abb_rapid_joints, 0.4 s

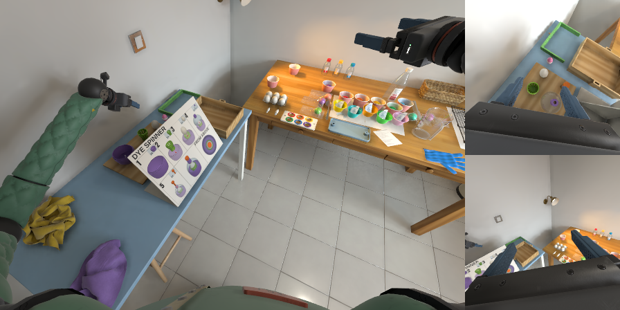R joints 16 84 0 143 40 -42 -131, 635 -342 641, 93 32 -16, 34 -93 14, 110. L joints 29 46 -19 97 -137 69 15, 890 477 257, 65 -6 -76, -8 -100 0, 75. Torso joints 848. Base. Head 0 50. Camera 138 -1 803, 64 0 -77, 0 -100 0
T_ROB_R: MoveAbsJ [15.7,83.5,-0.2,142.6,40.2,-42.4,-131.4], vmax, fine, tool0;
T_ROB_R: g_MoveTo 110.0;
T_ROB_L: MoveAbsJ [29.0,46.1,-19.3,97.4,-137.3,69.4,15.4], vmax, fine, tool0;
T_ROB_L: g_MoveTo 75.0;
Set_torso [847.9];
Set_base [0.0,0.0,0.0];
Set_head [-0.1,49.8];

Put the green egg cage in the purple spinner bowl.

T_ROB_L: MoveAbsJ [27.2,42.6,-21.6,88.1,-139.7,60.0,11.4], vmax, fine, tool0;
